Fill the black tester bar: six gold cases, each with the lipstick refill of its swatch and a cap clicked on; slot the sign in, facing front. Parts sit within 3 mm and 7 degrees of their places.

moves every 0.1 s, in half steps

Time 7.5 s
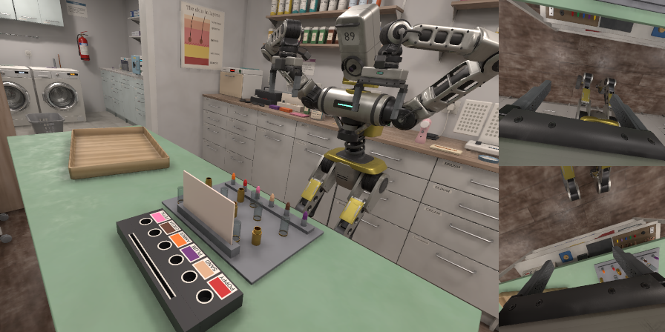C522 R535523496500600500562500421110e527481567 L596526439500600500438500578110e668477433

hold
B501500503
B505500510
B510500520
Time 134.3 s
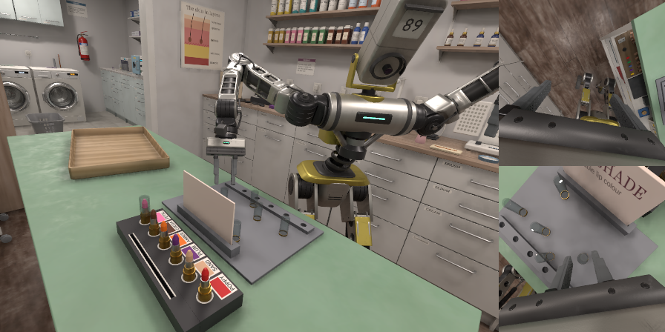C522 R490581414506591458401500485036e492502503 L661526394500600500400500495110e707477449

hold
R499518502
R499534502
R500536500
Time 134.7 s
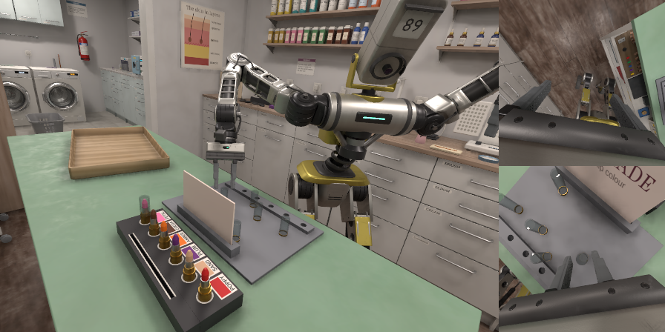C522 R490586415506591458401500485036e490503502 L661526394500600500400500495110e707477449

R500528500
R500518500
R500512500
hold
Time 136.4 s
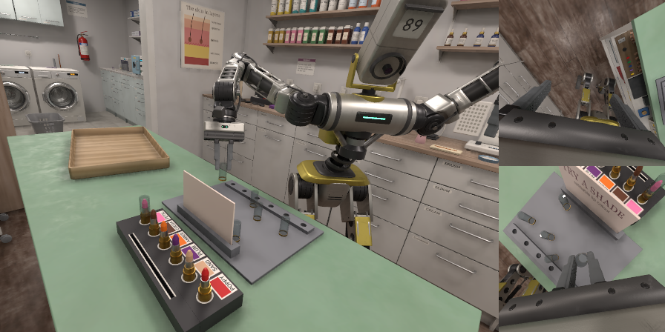C522 R488567412506591459401500485021e493502504 L661526394500600500400500495110e707477449

R463424445504500500500
R452446431506500501500
R444470420506500501500
R439488416506500501500
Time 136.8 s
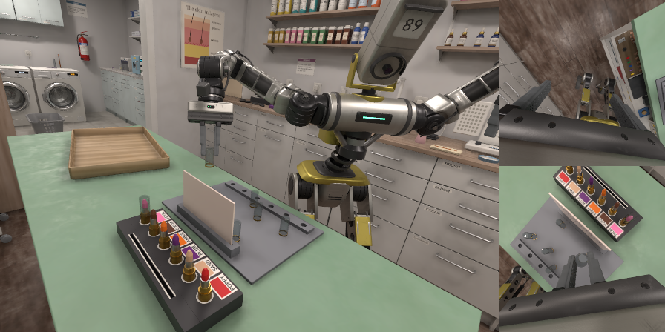C522 R478555398506593463401500485021e484501490 L661526394500600500400500495110e707477449

R439496416505500503500
R438502415505500503500
R438504415505500503500
R445510423505502503500
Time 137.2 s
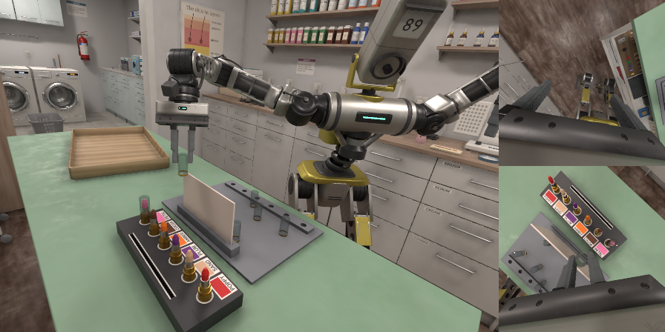C522 R465554380506595468401501485021e475509468 L661526394500600500400500495110e707477449

R456514440504502502500e479576418
R463516453e484604425
R467522459502500501500e496618419
R473536464504500502500e506588431
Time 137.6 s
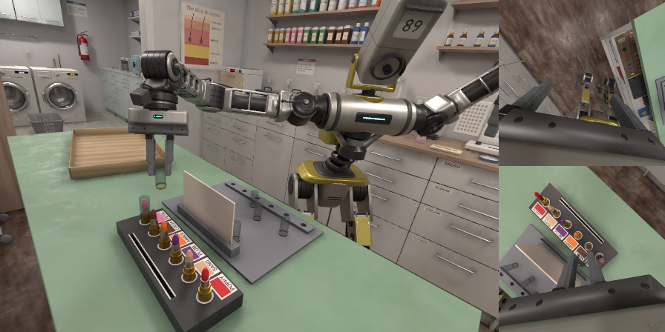C522 R457558369506595470401501485021e472529451 L661526394500600500400500495110e707477449

R482544473e508550457
R491534487
R497522496
R500512500
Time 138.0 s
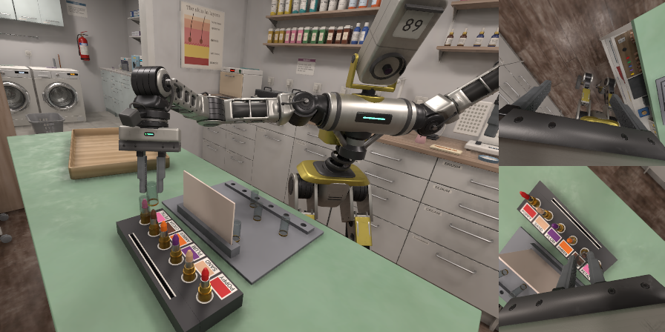C522 R455565365505596471401500485021e473535447 L661526394500600500400500495110e707477449

R500508500
hold
hold
R501524498
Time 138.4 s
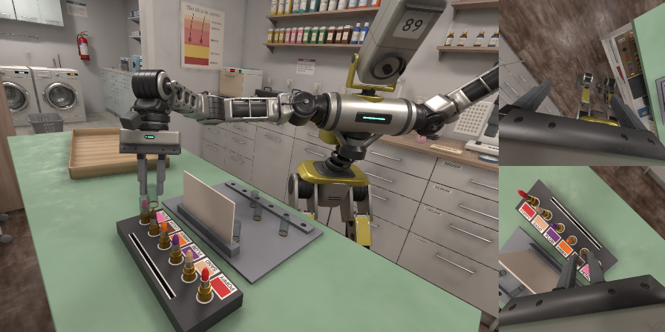C522 R455566365504596471401500485021e473535447 L661526394500600500400500495110e707477449

R500546496
R499550497
R500538500
R500526500
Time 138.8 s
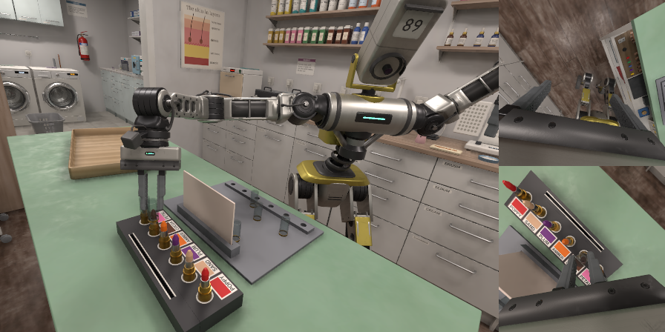C522 R455576365505596471401500485021e473534449 L661526394500600500400500495110e707477449

R500514500
R499506502
R500500504
R500498504
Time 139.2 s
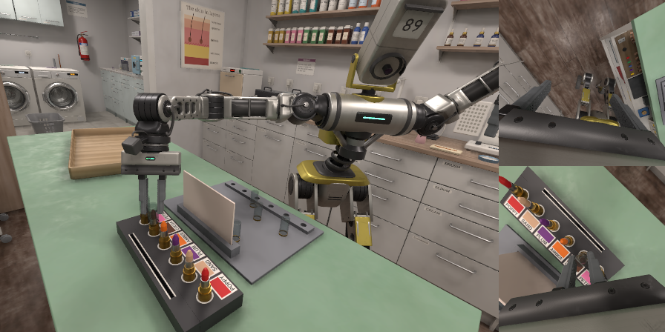C522 R455577365505596471401500485021e472533450 L661526394500600500400500495110e707477449

R500498504
R500500504
R499504502
R500508500494500499500
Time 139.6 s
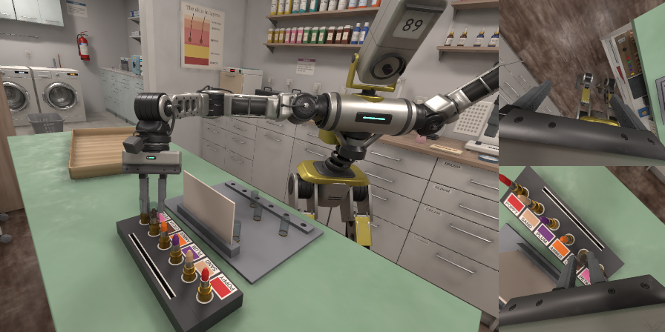C522 R455577366504596471401500485021e472531451 L661526394500600500400500495110e707477449

R501510498486500497500
R501510503481500497500
R499510502481500497500
R497506501487500498500
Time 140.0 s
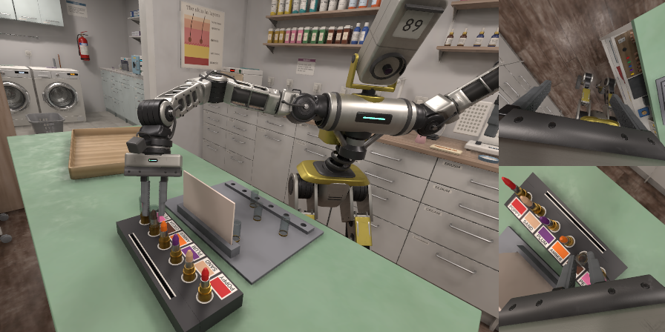C522 R455579366506592461401500485021e473518456 L661526394500600500400500495110e707477449

hold
hold
hold
R500510500
R501516498
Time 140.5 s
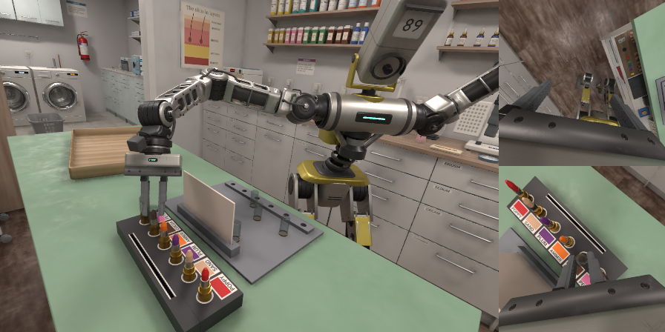C522 R455580366507590458401500485021e473517457 L661526394500600500400500495110e707477449

R501522498
R501528498
R501528498
R501524498
